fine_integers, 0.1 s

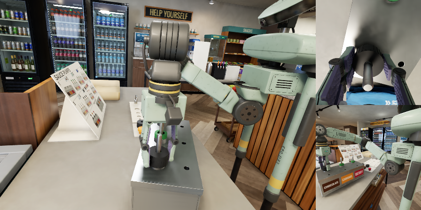R 589 346 156, 0 1 -100, -97 -23 0, 46. Base. Camera 607 688 397, -2 -94 -34, -100 -1 8
58945,34643,15553,-24590,19475,77,4587,0,0,0

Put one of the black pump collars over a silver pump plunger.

59135,34539,15360,-24548,19609,193,5608,-4,5,0
